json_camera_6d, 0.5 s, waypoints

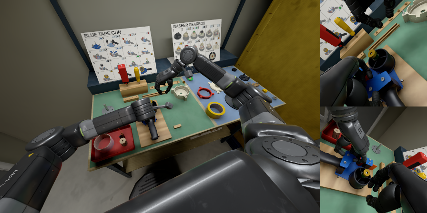R 20 -82 604, 0 63 78, -100 3 -3, 13, tips 15 33 124, 23 61 125, 7 61 125, -10 40 66, -22 39 59. L -71 46 599, -3 61 79, 21 78 -59, 18, tips 16 -23 106, 17 -68 108, 6 -45 65, -10 -42 58, -22 -41 53. Base. Head -22 51. Camera 577, 0 -63 -78
{"right": {"position": [0.020, -0.082, 0.604], "rotation": [0.047, 0.777, -0.628, -0.999, 0.033, -0.033], "gripper": 0.013, "thumb": [0.015, 0.033, 0.124], "index": [0.023, 0.061, 0.125], "middle": [0.007, 0.061, 0.125], "ring": [-0.010, 0.040, 0.066], "little": [-0.022, 0.039, 0.059]}, "left": {"position": [-0.071, 0.046, 0.599], "rotation": [0.978, -0.146, 0.148, 0.206, 0.778, -0.593], "gripper": 0.018, "thumb": [0.016, -0.023, 0.106], "index": [0.017, -0.068, 0.108], "middle": [0.006, -0.045, 0.065], "ring": [-0.010, -0.042, 0.058], "little": [-0.022, -0.041, 0.053]}, "base": [0.000, 0.000, 0.000], "head": [-0.388, 0.885]}

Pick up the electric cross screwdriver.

{"right": {"position": [0.020, -0.082, 0.604], "rotation": [0.047, 0.777, -0.628, -0.999, 0.033, -0.034], "gripper": 0.013, "thumb": [0.015, 0.033, 0.124], "index": [0.023, 0.061, 0.125], "middle": [0.007, 0.060, 0.125], "ring": [-0.010, 0.041, 0.066], "little": [-0.021, 0.039, 0.059]}, "left": {"position": [-0.072, 0.050, 0.604], "rotation": [0.978, -0.146, 0.148, 0.205, 0.779, -0.593], "gripper": 0.015, "thumb": [0.016, -0.025, 0.106], "index": [0.018, -0.063, 0.106], "middle": [0.006, -0.045, 0.065], "ring": [-0.010, -0.043, 0.058], "little": [-0.021, -0.041, 0.053]}, "base": [0.000, 0.000, 0.000], "head": [-0.387, 0.885]}
